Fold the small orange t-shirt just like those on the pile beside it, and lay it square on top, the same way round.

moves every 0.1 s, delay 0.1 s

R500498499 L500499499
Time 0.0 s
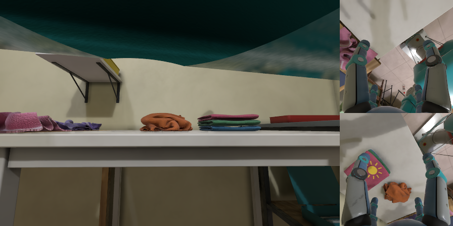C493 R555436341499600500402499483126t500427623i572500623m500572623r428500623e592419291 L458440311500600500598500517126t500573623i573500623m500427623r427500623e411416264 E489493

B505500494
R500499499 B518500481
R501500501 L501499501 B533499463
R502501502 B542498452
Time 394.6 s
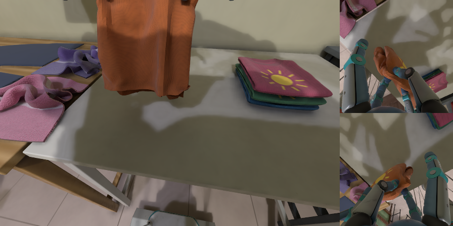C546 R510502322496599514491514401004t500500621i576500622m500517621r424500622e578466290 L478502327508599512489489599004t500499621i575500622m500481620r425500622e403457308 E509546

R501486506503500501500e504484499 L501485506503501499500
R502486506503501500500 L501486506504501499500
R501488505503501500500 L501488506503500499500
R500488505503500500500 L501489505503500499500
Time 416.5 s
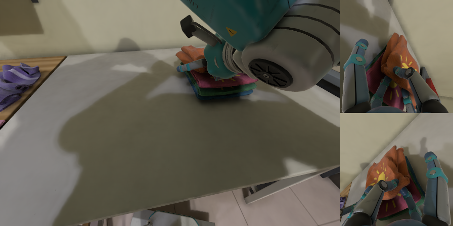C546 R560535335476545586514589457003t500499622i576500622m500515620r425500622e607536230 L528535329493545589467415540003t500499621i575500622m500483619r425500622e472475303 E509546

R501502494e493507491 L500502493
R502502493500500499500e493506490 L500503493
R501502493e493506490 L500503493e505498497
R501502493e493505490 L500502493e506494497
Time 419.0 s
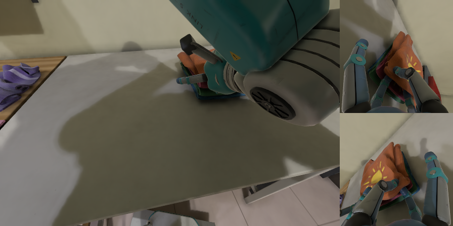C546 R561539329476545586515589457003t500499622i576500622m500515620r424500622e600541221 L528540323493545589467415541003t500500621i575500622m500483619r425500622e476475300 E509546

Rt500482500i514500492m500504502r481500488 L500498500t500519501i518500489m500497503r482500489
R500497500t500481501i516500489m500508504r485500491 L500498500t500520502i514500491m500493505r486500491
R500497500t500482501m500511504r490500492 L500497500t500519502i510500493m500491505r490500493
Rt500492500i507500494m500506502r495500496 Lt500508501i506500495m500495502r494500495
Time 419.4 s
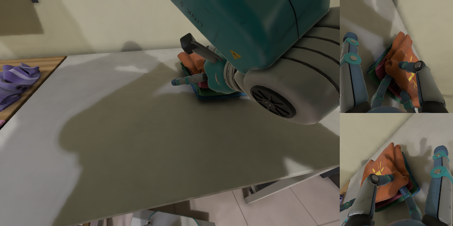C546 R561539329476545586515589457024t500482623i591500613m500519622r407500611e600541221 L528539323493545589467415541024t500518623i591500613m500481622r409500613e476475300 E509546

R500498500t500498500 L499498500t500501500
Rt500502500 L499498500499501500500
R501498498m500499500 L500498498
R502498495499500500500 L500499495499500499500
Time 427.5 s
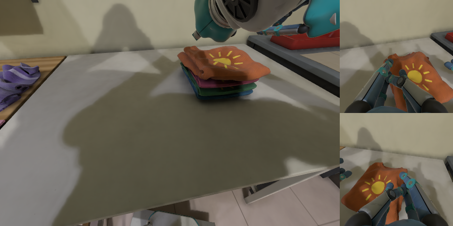C546 R560517339461536585574567506000t500518614i518500630m500523631r482500631e619524238 L525518333508536593572434520000t500480612i518500631m500476631r482500631e472448301 E509546

R490499516505498502500m500498500 L502499519506502500500m500504499
R491499515505498502500 L502499517505502499500
R492498515504498502500 L502499516505502499500
R492499513504498502500 L502498515505502500500
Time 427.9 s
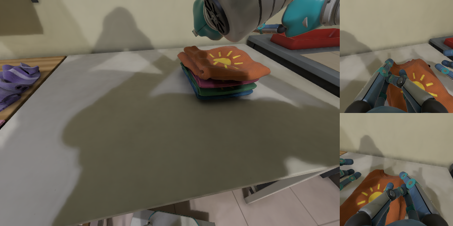C546 R556517347458529586572568513000t500519613i518500630m500523631r482500631e615525242 L527518342511529595572432512000t500480612i518500631m500476631r482500631e471450302 E509546

R494500511504499502500m500496499 L501499513505502500500
R495499510504499502500 L500499511504501500500
R496499509503499502500 L499500509503501500500
R497502508502500501500 L499502508503501500500
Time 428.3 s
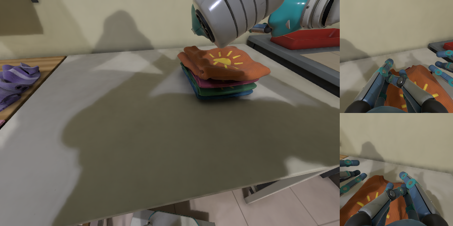C546 R553517353455522586570569519000t500519613i518500630m500523631r482500631e612525246 L527518348513522597572431506000t500480612i518500631m500476631r482500631e471452302 E509546

R498506506502500501500 L500505507
R498507505 L500507506501500499500
R498509505501500500500 L499508505501500499500t500498498
R498508504501500500500 L499509504502500500500t500497497
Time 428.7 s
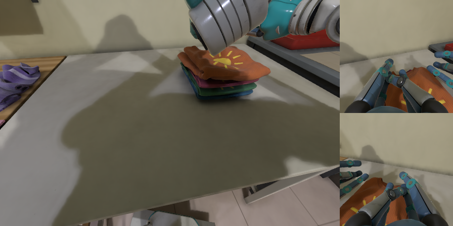C546 R552520356454519587569570521000t500519613i518500630m500523631r482500631e610525247 L527520352514519597572431503000t500480612i518500631m500476631r482500631e472455303 E509546

R498508504501500501500 L499509504t500498498
R499506502501500501500 L499506502t500497497
Lt500498498
R500499499 L500499499t500497497
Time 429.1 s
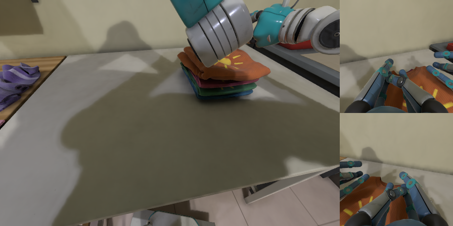C546 R552524358454518587568570522000t500519613i518500630m500523631r482500631e608526248 L527524354514518597572431502000t500480612i518500631m500476631r482500631e472459303 E509546

Lt500497498
Lt500497497
R500500500 L500500499t500498498
R500501499 L500501499t500497497e504501498
R499503499 L500503500
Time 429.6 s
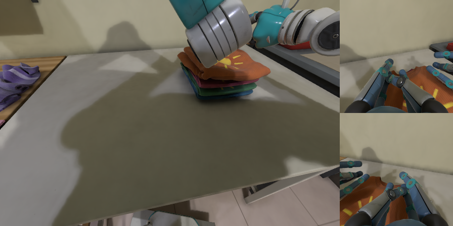C546 R552524358454517587568570522000t500519613i518500630m500523631r482500631e608526248 L527525354514518597572431502000t500480612i518500631m500476631r482500631e472460303 E509546

R499504499 L500503500t500498498
R500504499 L499504499t500497497
R500503499 L500503499t500498498
R500503499 L500503499t500497497
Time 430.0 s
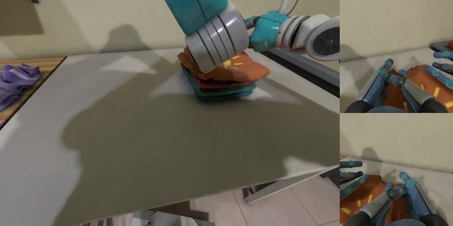C546 R552526358454517587568570522000t500519613i518500630m500523631r482500631e608527247 L527527354514518597572431502000t500480612i518500631m500476631r482500631e473461302 E509546

R500503499 L500503499t500498498
R500504499 L500503499t500497497
R500504499 L500503499t500498498
R499503499 L500503500t500497497
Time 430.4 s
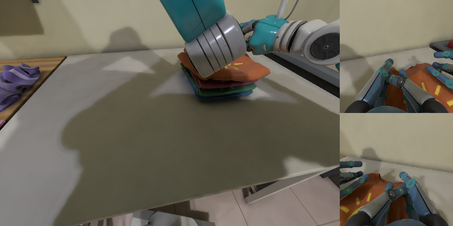C546 R552529358454518587568570522000t500519613i518500630m500523631r482500631e608527247 L527529354514518597572431502000t500480612i518500631m500476631r482500631e473463302 E509546

R499503499 L500503500t500498498
R500503499 L500504499t500497497
R500503499 L499504499t500498498m500503499
R500503500 L499503499t500497497
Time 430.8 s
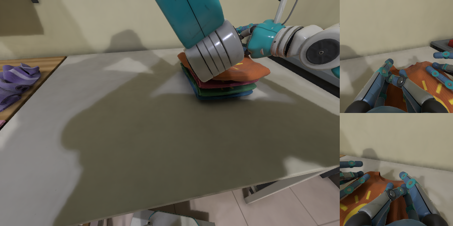C546 R552531358454517587568570522000t500519613i518500630m500523631r482500631e607528246 L527531354514518597572431502000t500480612i518500631m500476631r482500631e474465302 E509546

R500503500 L500503499t500498498
R500503499t500503498 L500503500t500497498e497509502
R499503499m500496500 L500503500t500498498
R499503499 L500503499
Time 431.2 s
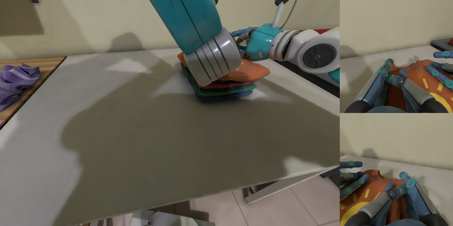C546 R552533358454517587568570522000t500519613i518500630m500523631r482500631e607528246 L527533354514518597572431502000t500480612i518500631m500477630r482500631e473468303 E509546

R500503499 L500503499t500497497
R500504499t500504497m500494499 L500504499t500497498m500504500
R500503500 L500504499t500496497
R500503499t500504497 L500503499m500505500
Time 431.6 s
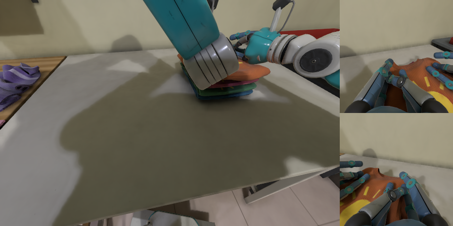C546 R551535358454517587568570522000t500519614i518500630m500524632r482500631e607528246 L527535354514518597572431502000t500480612i518500631m500476630r482500631e473470303 E509546

R500503499501499499500t500503498 L500503499501500500500
R499504499 L500503499
R500504500500500500500m500493499 L500504500t500496497m500508499
R500505499t500505496m500492499 L500504500m500509499
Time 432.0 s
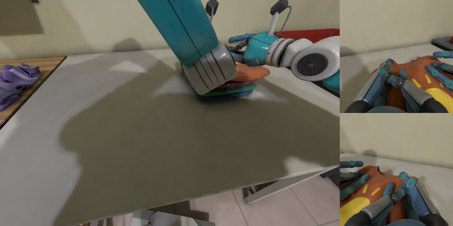C546 R551536359454517587568569523000t500519614i518500630m500524631r482500631e607528246 L527537354514517598572431502000t500480612i518500631m500475631r482500631e474472302 E509546

R500505499m500491499 L499504499
R500499500t500506495m500492499 L500499500t500495496m500510498
Rm500489498r499500500 L500498500t500495496m500509498
R500499499m500487497 Lm500510498
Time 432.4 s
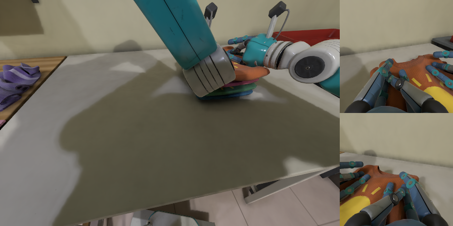C546 R551537359454517587568569522000t500519614i518500630m500526632r483500631e607528247 L527538354514517598572430502000t500480614i518500631m500475632r482500631e474473302 E509546

Rm500486497 Lt500496497m500510498
Rm500486496 Lm500511498
Rm500486496r498500500 Lm500512498
Lm500513497
Rm500488497 Lm500516496
Rm500485496 Lm500518496
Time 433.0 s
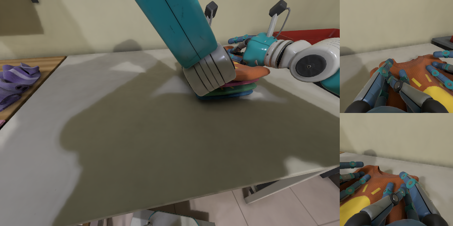C546 R551537359454517587568570522000t500519614i518500630m500522631r483500630e607528246 L527538354514517597572431502000t500481614i518500631m500477632r482500631e474473302 E509546

Lm500517496
Rm500484496 Lm500518495
Rm500484496 Lt500496496m500517496
R500498499m500486497r498500501 L500497499
R501495499m500484496 L500494499t500494495m500517495
R501492499m500482495 L500491500t500492494m500513497
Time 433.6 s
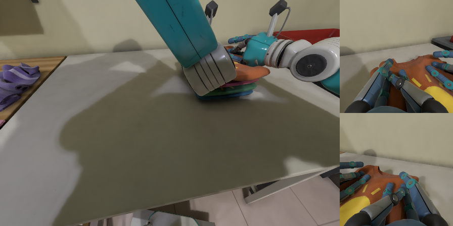C546 R551537358454518587568570522000t500519614i518500630m500523632r482500631e607528246 L527538354514518597572431502000t500483615i518500631m500477632r482500631e474472302 E509546

R500489500t500506495 L499488500m500505499
R500488500m500492498r501500500 L499488499t500494495m500503499
R500487499m500495499 L500487499m500504499
R500487499m500495499 L500486499m500505499
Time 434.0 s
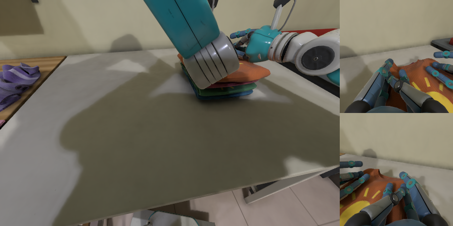C546 R552533358454517587568570522000t500519614i518500630m500523632r481500631e607528246 L527534354514517598572431502000t500480614i518500631m500475632r482500631e473469303 E509546

R500486499m500496499 L500486499t500497497m500508499
R500485499m500496499 L499485499t500497497
R501486499m500497499 L499485498t500497498m500508499
R501486499t500504496 L499485499m500508498
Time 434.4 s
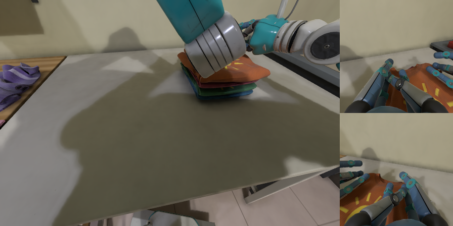C546 R552527358454517587568570522000t500520613i518500630m500526632r482500631e608527247 L527528354514517598572431502000t500481614i518500631m500474632r482500631e472464303 E509546

R501486499 L499486499t500497497m500507498
R500485499499501500500t500503497m500495499 L499486499499500500500t500497497
R501486499498501499500t500501499 L498485498497501500500
R503486497496501498500 L495485496496501500500
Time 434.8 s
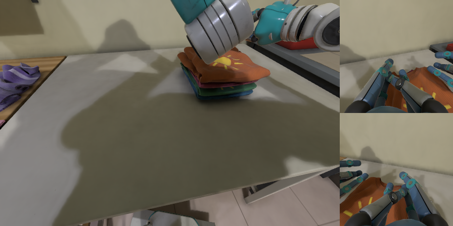C546 R552522358455519587569570521000t500521613i518500630m500526631r482500631e608526248 L527522354514518597572431503000t500481614i518500631m500476631r482500631e470459304 E509546

R507486495495501497500 L493486493495501501500m500506498
R509486494495501497500 L492487491494501501500
R511487492495501498500 L489486489494501501500t500497497m500506498
R512487491495501498500 L486487487495501501500m500503499e488478500
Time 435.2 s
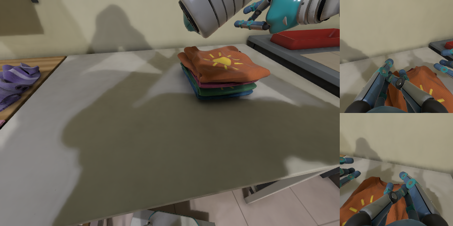C546 R555517356457527586571568515000t500520613i518500630m500525631r482500631e611523249 L523517351516526595573432507000t500481613i518500631m500477630r482500631e466451305 E509546

R514487490496501497500 L485487486495501500500
R515488489496501497500 L484488485495501501500
R516489488495501498500 L483489483495501501500
R517489488495501498500 L483489482495501501500
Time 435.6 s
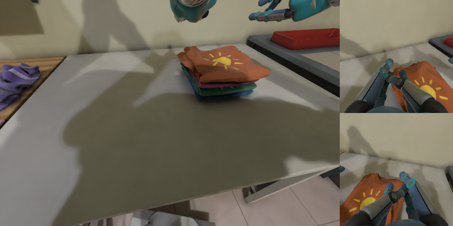C546 R562512352459534585574566509000t500520613i518500630m500525631r482500631e617519248 L516512345517534593574434511000t500480613i518500631m500476630r482500631e459442306 E509546

R518490487496501498500 L482490482495501501500
R518490487496501498500 L481491483496501501500
R517491488496501498500 L482492483496500500500
R517492489497501498500 L483492483496500500500e487486497
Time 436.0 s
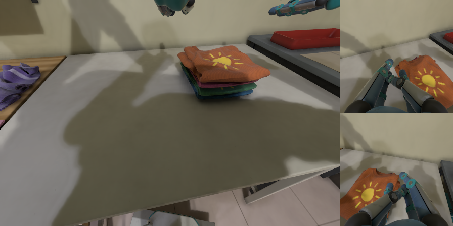C546 R569508346462541583576565503000t500520613i518500630m500525631r482500631e624514245 L508508337518540590575435514000t500480613i518500631m500476630r482500631e452435306 E509546

R517493489497501498500 L484492484497501501500
R515493489497501499500 L485493485497501501500
R513494490497501499500t500501498 L485495486497500500500
R510496492 L488496489497500500500
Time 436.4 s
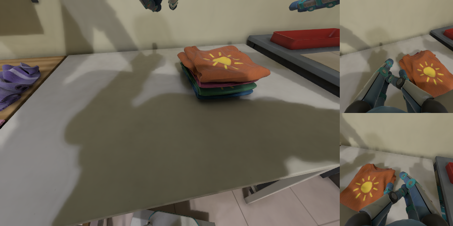C546 R576506342464545581577563499000t500520613i518500630m500525631r482500631e630509241 L501506331519545587576437516000t500480613i518500631m500476630r482500631e446429305 E509546

R506497495499500499500t500502498m500497499 L494497494
Rt500503497m500497499
Rt500503498
Rm500497500
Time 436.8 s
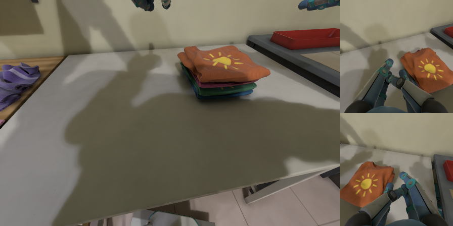C546 R579505340464547581578562498000t500520613i518500630m500524631r482500631e632507239 L499505329519547586576437518000t500480613i518500631m500476630r482500631e443428304 E509546

R499499501 L500499501
R499500504498498498500t500502499 L500500504497502501500
R499501506496497497500t500502498m500496499 L500501507495503502500
R498501507495496496500t500501499m500497499 L500501508494503502500
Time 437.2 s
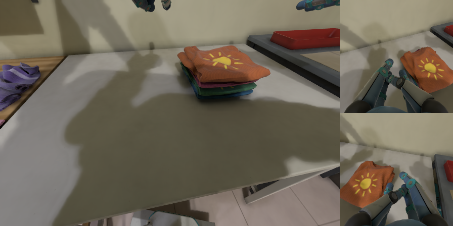C546 R578505341464549579579561498000t500520614i518500630m500525631r482500631e632507240 L499505330520549585577439518000t500480613i518500631m500476630r482500631e442428304 E509546

R499502508495496496500t500502498 L501501508493503501500
R499502509495496496500m500497499 L500502509492503501500e488495498
R497502509495495496500 L500503510492504502500
R497502509494495495500t500502498m500496500 L501502510492505502500
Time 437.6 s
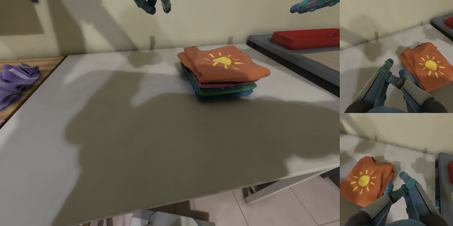C546 R578507345462557573583556499000t500520613i518500630m500524631r482500631e631503246 L499507334522559578579443521000t500480613i518500631m500476630r482500631e436426304 E509546

R498503509494495495500 L501503510491505502500
R498504510494494495500t500502498 L500505510491504502500
R498505510493494494500m500497499 L501505510491505502500
R497506510493494494500 L501505511490505502500
